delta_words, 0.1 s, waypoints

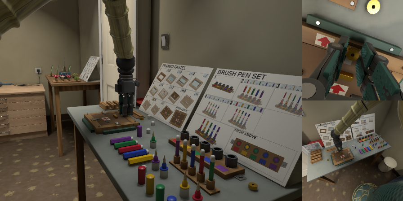R -112 272 1048, 0 100 0, 52 0 -86, 24. Camera 1124, 0 21 98, 100 -2 0

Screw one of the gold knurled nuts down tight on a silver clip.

R up 1 ccw 28 close 1
